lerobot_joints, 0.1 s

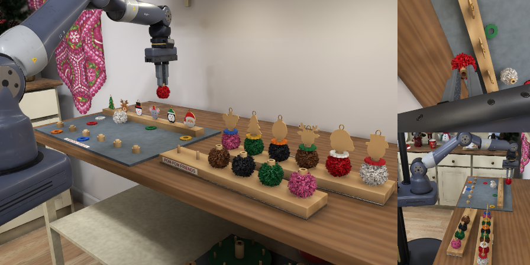R joints 1 63 33 0 85 -72, 702 -11 156, -1 0 -100, -94 33 1, 14. Torso joints 518. Base. Camera -386 -686 348, 86 42 -29, 43 -90 -3
{"j1.pos": 1.0, "j2.pos": 63.2, "j3.pos": 32.6, "j4.pos": 0.0, "j5.pos": 84.7, "j6.pos": -71.7, "grip.pos": 12, "t1.pos": 517.6, "forward.pos": 0.0, "left.pos": 0.0, "turn_left.pos": 0.0}

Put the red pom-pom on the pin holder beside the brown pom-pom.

{"j1.pos": 2.5, "j2.pos": 58.6, "j3.pos": 38.5, "j4.pos": 0.0, "j5.pos": 83.4, "j6.pos": -73.3, "grip.pos": 12, "t1.pos": 517.6, "forward.pos": -0.1, "left.pos": -0.1, "turn_left.pos": 0.0}
